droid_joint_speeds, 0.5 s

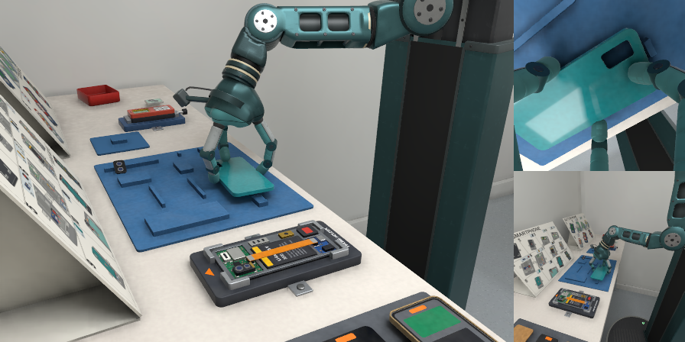R joints 35 -13 103 25 -63 123, 321 -141 32, -4 -12 -99, -97 -22 6, 76, tips 0 -50 152, 34 20 151, -43 25 152. Torso joints 826. Base. Camera 807 496 369, -59 -70 -40, -76 65 0

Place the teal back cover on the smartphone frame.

[-0.50, 0.15, 0.06, 0.25, -0.54, -0.50, 0.59, 0.000, 0.000, 0.000, 0.000, 0.000, 0.000, 0.000, 0.000, 0.000, 0.000, 0.000, 0.000, 0.000]
